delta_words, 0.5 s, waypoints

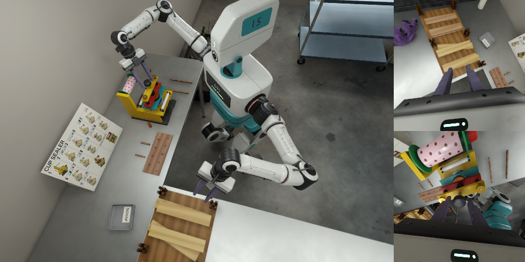R -356 919 784, 25 94 -25, 71 0 70, 53. L -65 903 173, -42 87 -26, -83 -25 51, 41. Base. Camera 1209, -8 89 46, 100 9 0

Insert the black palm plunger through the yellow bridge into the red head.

R right 2 up 24 away 5 open 3 B500500500
